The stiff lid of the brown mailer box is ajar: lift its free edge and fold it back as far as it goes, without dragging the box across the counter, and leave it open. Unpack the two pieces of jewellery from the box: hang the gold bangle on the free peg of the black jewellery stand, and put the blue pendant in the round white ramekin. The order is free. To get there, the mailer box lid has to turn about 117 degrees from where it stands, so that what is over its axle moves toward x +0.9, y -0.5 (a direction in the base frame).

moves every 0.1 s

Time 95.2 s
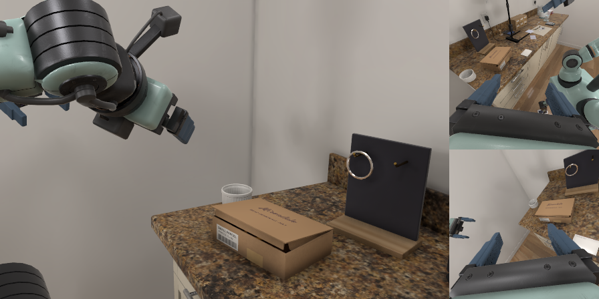C516 R475526385512543590590534471094e398524318 L404539463576547455442518421094e331514420

R500500500500500500460
R503501505500501500460
R508501513499502499460
R516504527497504498460
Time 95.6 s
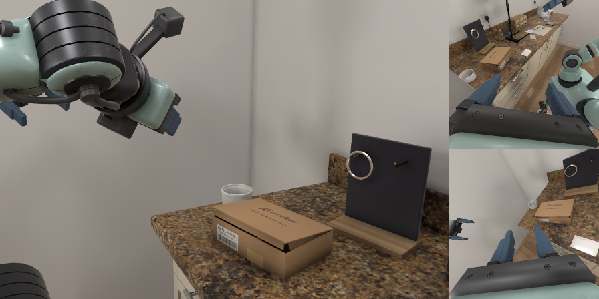C516 R477527388514543589589533470027e398523318 L403539463576547455442518421094e331514421

R524508541496507497460
R529515551495509496486
R529523556495510495500
R525531556495511495500
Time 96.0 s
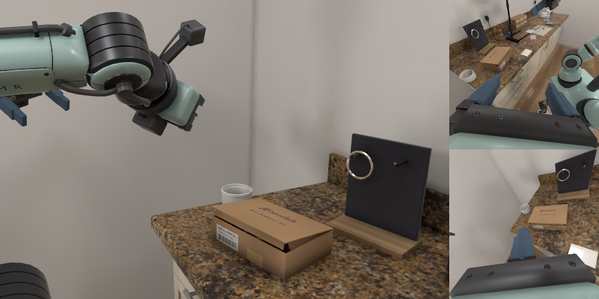C516 R485531402523547585588528461000e402517327 L404539463576547455442518421094e331514420

R521538555495511495500
R517544551495511495500
R513550548495511495500
R509554545495511495500
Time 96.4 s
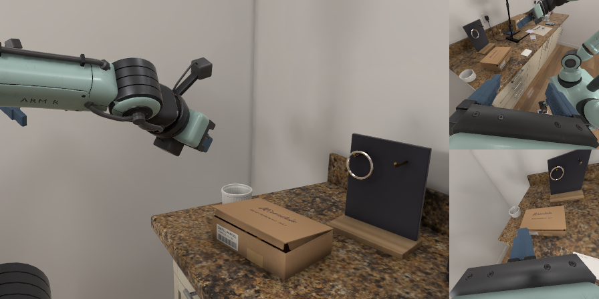C516 R492547422537551577583520447000e406512336 L403539463576547455442518421094e331514420

R506556542495511495500
R504558539495510495500
R503560537495510495500
R501562534495510495500
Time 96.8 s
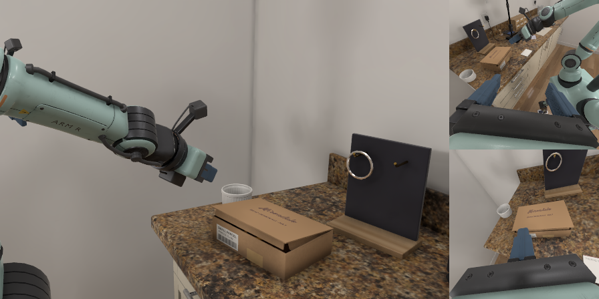C516 R494567436549553569576512437000e416508342 L403539463576547455442518421094e331514420

R499563533494511495500e560491534
R497563530494511495500e565496544
R496562529495510495500
R496553524496508496500
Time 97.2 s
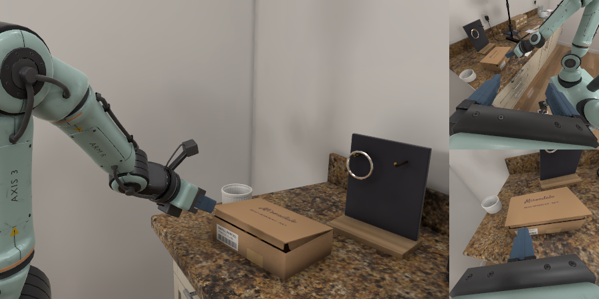C516 R493588446560555559568503427000e439506356 L403539463576547455442518421094e331514420

R497541518497507497500
R499525510
R499512505
hold
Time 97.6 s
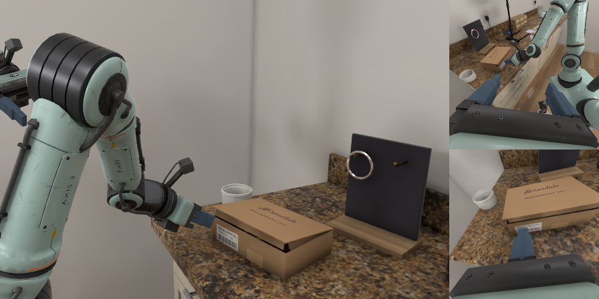C516 R493597450564555554565500424000e457511366 L404539463576547455442518421094e331514420

hold
hold
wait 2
R508506506
R515510512
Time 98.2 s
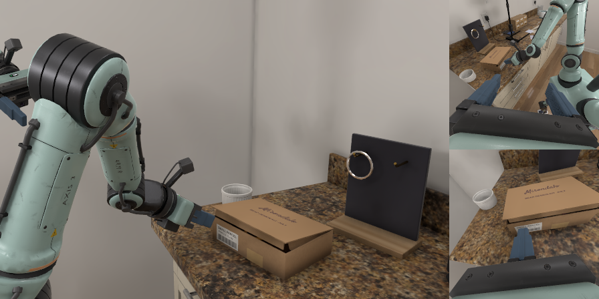C516 R493597450564554554565500424000e458512366 L403539463576547455442518421094e331514420

R519512515
R517509514
R512504510
R507500507
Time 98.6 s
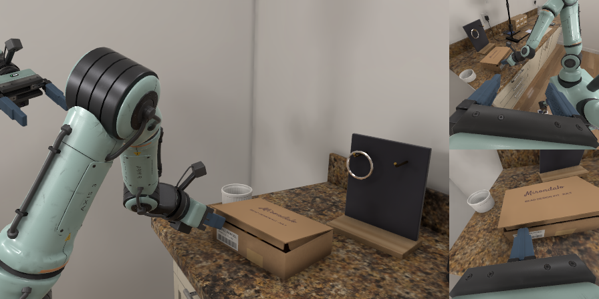C516 R499601455564555554565500424000e466516370 L404539463576547455442518421094e331514420

R504492504
R503485503
R503476503
R504472504
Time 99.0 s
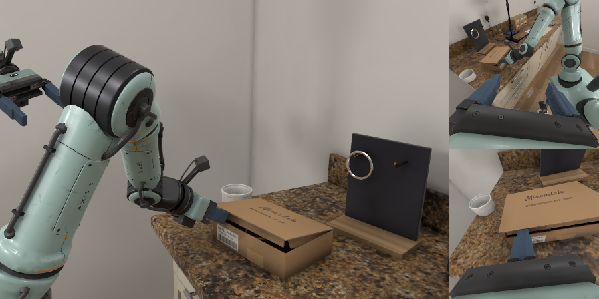C516 R500597456564555554565500424000e464514369 L404539463576547455442518421094e331514420

R505470505
R506473505
R503483502
R499495499
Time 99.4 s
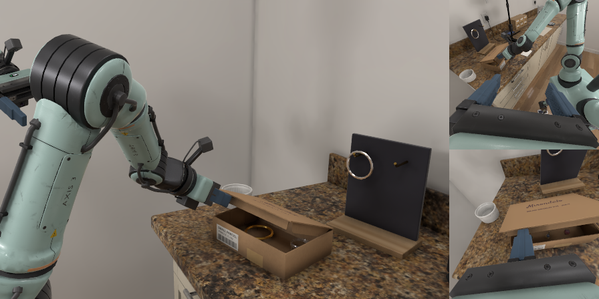C516 R502587458564555554565500424000e458511366 L403539463576547455442518421094e331514420

R494508495
R492516493
R493515494
hold
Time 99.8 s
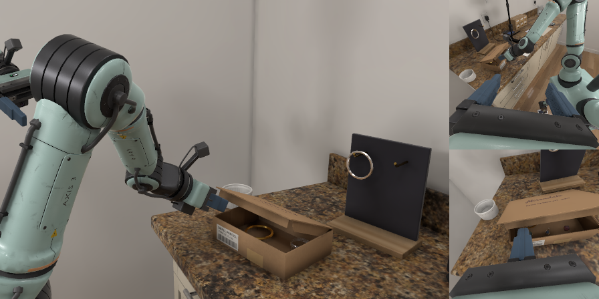C516 R500590456564555554565500424000e458512366 L403539463576547455442518421094e331514420

hold
hold
hold
R508508507
R514514513
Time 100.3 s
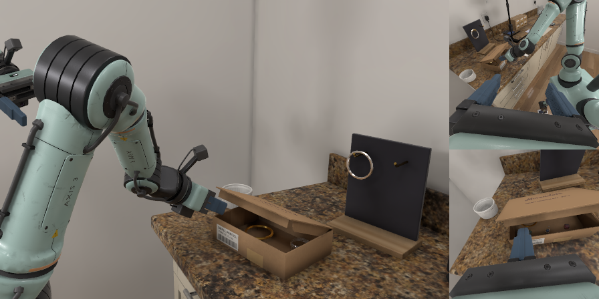C516 R500592456564554554565500424000e459512366 L403539463576547455442518421094e331514420

R517513515500501500500
R514504512
R510489509
R509477508
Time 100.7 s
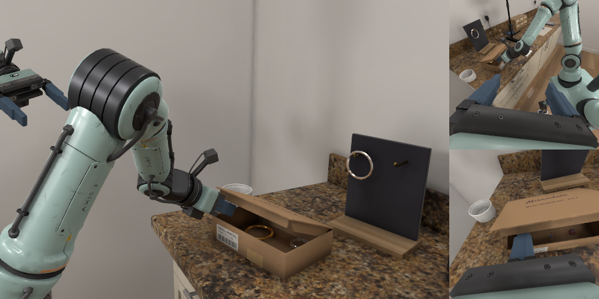C516 R505595460564555554564500423000e466516370 L404539463576547455442518421094e331514420

R512466510
R516462514
R521460518499499501500
R525461522498498502500
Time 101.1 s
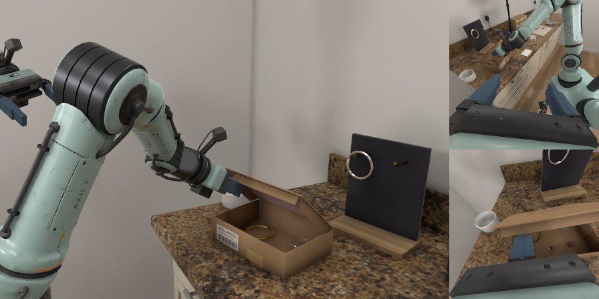C516 R510583464564555554564500423000e463514368 L403539463576547455442518421094e331514420

R529464525497498503500
R531469528497498504500
R535475531496498504500e531521518
R537481533496498504500e537528523
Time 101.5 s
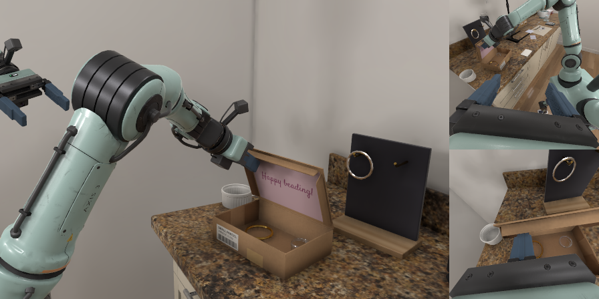C516 R520571474560559553566500425000e469517372 L403539463576547455442518421094e331514420

R538490533497498503500
R537498532497498503500
R535505530497498503500
R532510528497498503500
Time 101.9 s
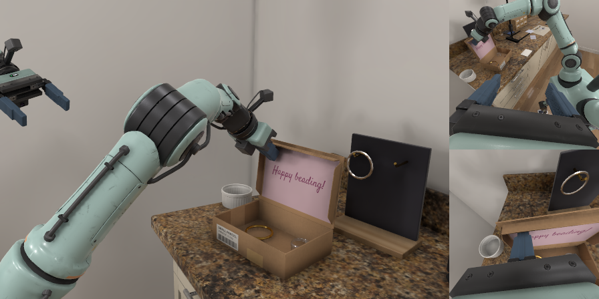C516 R533569484556564552568500426000e481529382 L404539463576547455442518421094e331514420

R528514524497498503500
R523515519497498503500
R517513514497498503500
R512510510497498503500
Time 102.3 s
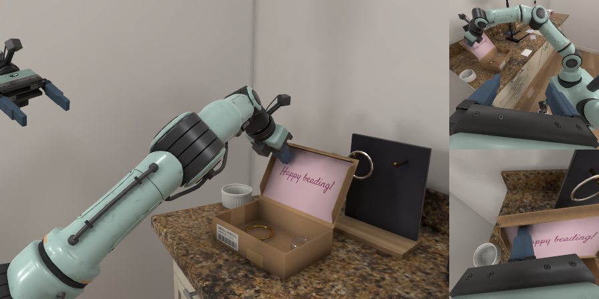C516 R542574492552569550569500428000e486540392 L404539463576547455442518421094e331514420

R507506506498499502500
R503503503
R497499497
R492496492
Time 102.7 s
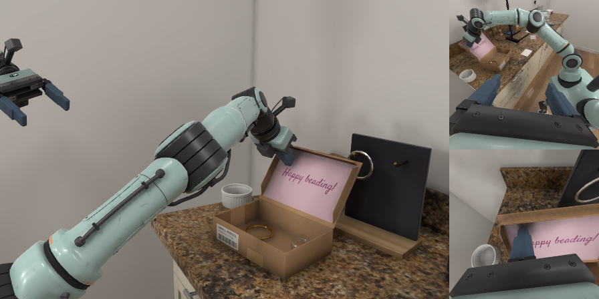C516 R543576493551571549570500429000e487543394 L404539463576547455442518421094e331514420

R488498485499500501500
R486503479498501502500
R480510466497502504500
R474515455495503505500
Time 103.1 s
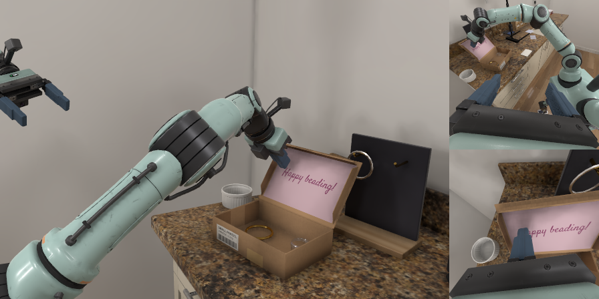C516 R539576486550572548569500428000e486537387 L404539463576547455442518421094e331514421

R468518446494503507500
R466520442493503507500
R465521441493503508500
R465521441493503508500
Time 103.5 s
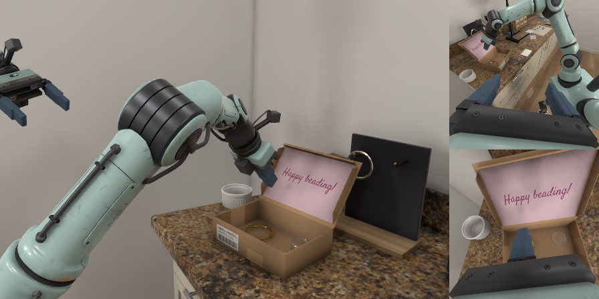C516 R527582468546579541567500426000e478524373 L403539463576547455442518421094e331514421

R465520442493503508500
R467519444494503507500
R473516454495502506500
R480512466496502504500
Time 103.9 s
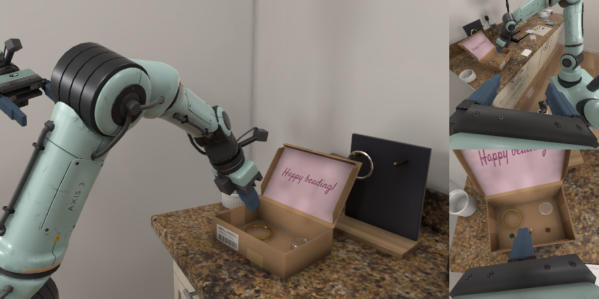C516 R516589449540585534564500423000e461513366 L403539463576547455442518421094e331514421

R489507481
hold
hold
hold
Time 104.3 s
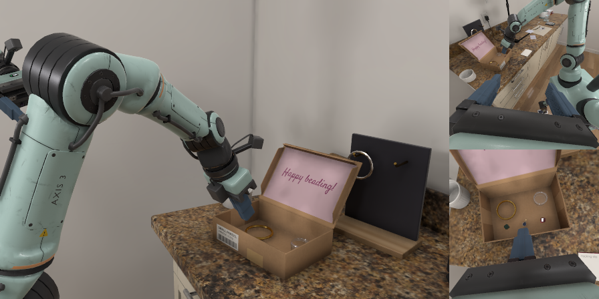C516 R513591444539586532563500423000e456511365 L403539463576547455442518421094e331514421

R505504505499501502530
R511511510497502504500
R517525516495504506500
R520536517494506508500
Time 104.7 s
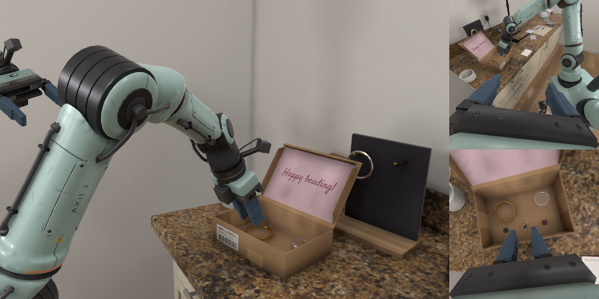C516 R517596447535589528561500421030e465515367 L403539463576547455442518421094e331514420

R516539514494506507500e556538514
R511533509496505505500
R504520505498502503500
R501509502499501501500
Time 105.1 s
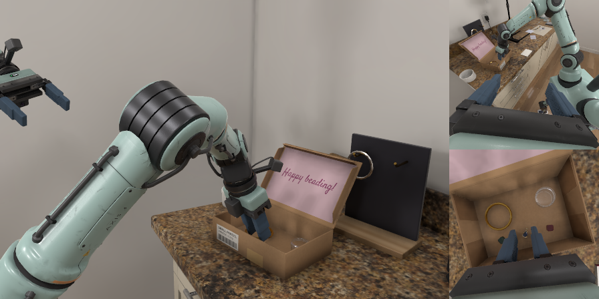C516 R520606451531593522557500418030e481526371 L404539463576547455442518421094e331514420

hold
hold
hold
R501504500
R502509500
